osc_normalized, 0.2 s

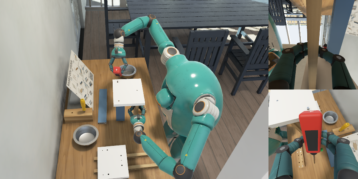R 382 -245 363, 19 63 -76, 94 -35 -5, 35, tips 0 -28 145, 12 25 146, -12 24 146. L 312 -37 232, -19 -98 -2, 98 -19 3, 11, tips 0 14 145, 12 -14 146, -12 -13 146. Base. Camera 619 884 1283, -22 -70 -68, -96 27 4

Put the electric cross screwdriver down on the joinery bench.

[-0.041, -0.127, -0.311, -0.203, 0.124, 0.024, 0.68, 0.000, 0.000, 0.000, 0.000, 0.000, 0.000, 0.000, 0.000, 0.000, 0.000, 0.000, 0.000, 0.000, 0.000, 0.000, 0.99, 0.000, 0.000, 0.000, 0.000, 0.000, 0.000, 0.000, 0.000, 0.000, 0.000, 0.000, 0.000]
